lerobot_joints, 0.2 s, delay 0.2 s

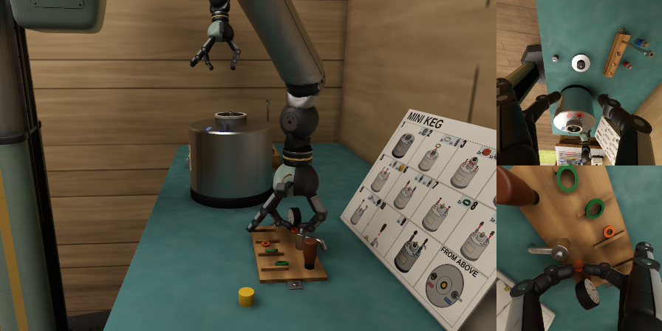R joints 75 46 -121 83 -47 -6 -15, 482 -342 31, 0 0 -100, -80 60 1, 10, tips 0 -16 129, 23 89 140, 0 12 130, -23 89 140. L joints 120 64 -124 107 -72 21 -56, 484 340 346, -3 -23 -97, 99 -15 0, 57, tips 0 38 145, 23 -101 131, 0 -37 146, -23 -100 132. Torso joints 826. Base. Camera 177 -1038 388, 27 92 -28, 96 -28 0
{"right_j1.pos": 74.7, "right_j2.pos": 46.1, "right_j3.pos": -121.2, "right_j4.pos": 83.5, "right_j5.pos": -46.9, "right_j6.pos": -5.9, "right_j7.pos": -15.2, "right_grip.pos": 8, "right_thumb_x.pos": 0.0, "right_thumb_y.pos": -16.0, "right_thumb_z.pos": 128.7, "right_index_x.pos": 23.0, "right_index_y.pos": 88.9, "right_index_z.pos": 140.1, "right_middle_x.pos": 0.0, "right_middle_y.pos": 12.1, "right_middle_z.pos": 129.7, "right_ring_x.pos": -23.0, "right_ring_y.pos": 88.9, "right_ring_z.pos": 140.1, "left_j1.pos": 120.1, "left_j2.pos": 63.5, "left_j3.pos": -124.5, "left_j4.pos": 106.5, "left_j5.pos": -71.9, "left_j6.pos": 21.4, "left_j7.pos": -56.5, "left_grip.pos": 45, "left_thumb_x.pos": 0.0, "left_thumb_y.pos": 38.4, "left_thumb_z.pos": 144.8, "left_index_x.pos": 23.0, "left_index_y.pos": -100.7, "left_index_z.pos": 130.9, "left_middle_x.pos": 0.0, "left_middle_y.pos": -36.6, "left_middle_z.pos": 146.4, "left_ring_x.pos": -23.0, "left_ring_y.pos": -99.9, "left_ring_z.pos": 131.6, "t1.pos": 825.6, "forward.pos": 0.0, "left.pos": 0.0, "turn_left.pos": 0.0}

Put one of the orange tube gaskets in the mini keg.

{"right_j1.pos": 80.8, "right_j2.pos": 49.2, "right_j3.pos": -121.4, "right_j4.pos": 90.7, "right_j5.pos": -51.7, "right_j6.pos": -6.2, "right_j7.pos": -12.3, "right_grip.pos": 0, "right_thumb_x.pos": 0.0, "right_thumb_y.pos": -11.9, "right_thumb_z.pos": 126.6, "right_index_x.pos": 23.0, "right_index_y.pos": 90.2, "right_index_z.pos": 139.3, "right_middle_x.pos": 0.0, "right_middle_y.pos": 7.1, "right_middle_z.pos": 127.3, "right_ring_x.pos": -23.0, "right_ring_y.pos": 90.3, "right_ring_z.pos": 139.2, "left_j1.pos": 120.1, "left_j2.pos": 63.6, "left_j3.pos": -124.5, "left_j4.pos": 106.6, "left_j5.pos": -71.9, "left_j6.pos": 21.4, "left_j7.pos": -56.5, "left_grip.pos": 46, "left_thumb_x.pos": 0.0, "left_thumb_y.pos": 39.5, "left_thumb_z.pos": 144.8, "left_index_x.pos": 23.0, "left_index_y.pos": -103.4, "left_index_z.pos": 128.3, "left_middle_x.pos": 0.0, "left_middle_y.pos": -36.7, "left_middle_z.pos": 146.4, "left_ring_x.pos": -23.0, "left_ring_y.pos": -103.7, "left_ring_z.pos": 128.0, "t1.pos": 825.8, "forward.pos": 0.0, "left.pos": 0.0, "turn_left.pos": 0.0}
